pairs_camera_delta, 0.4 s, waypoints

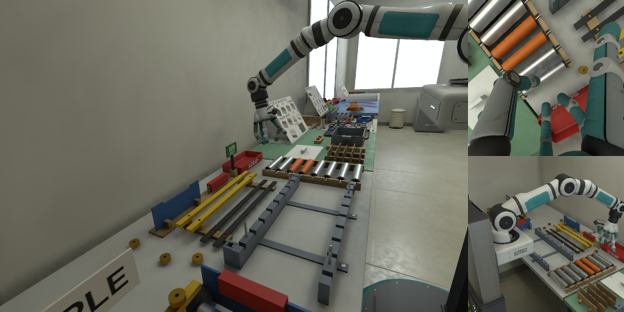R 165 -74 1060, 25 96 10, -81 15 57, 43, tips 0 -30 146, 109 -35 133, 17 24 147, -17 24 147, -110 -36 132. Base. Camera 421, -8 -95 -31

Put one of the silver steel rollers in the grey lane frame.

position x=+9 y=+80 z=+24 grip=+1 thumb thumb_x=+0 thumb_y=+0 thumb_z=+0 index index_x=+4 index_y=-1 index_z=-4 middle middle_x=+0 middle_y=+0 middle_z=+0 ring ring_x=-1 ring_y=+0 ring_z=+0 little little_x=-3 little_y=-1 little_z=-3 | base forward=+0 left=+0 turn_left=+0.0
